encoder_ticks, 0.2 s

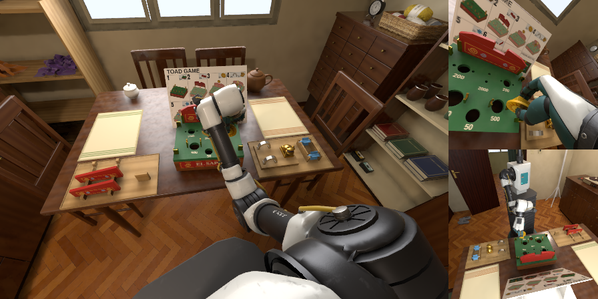R joints 29 5 105 -19 -103 32, 513 -325 203, 0 1 -100, 74 -68 -1, 17, tips 15 30 124, 23 62 125, 7 62 125, -10 43 56, -22 42 51. Torso joints 347. Base. Head -30 48. Camera 76 -42 684, 55 -33 -77, -50 -87 2
2382,2109,3243,1833,879,2413,17,15,30,124,23,62,125,7,62,125,-10,43,56,-22,42,51,347,0,0,2048,1707,2596

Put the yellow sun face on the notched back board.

2464,2109,3135,1858,919,2382,3,16,49,118,22,54,122,6,52,121,-11,42,56,-22,42,51,347,0,0,2048,1708,2596
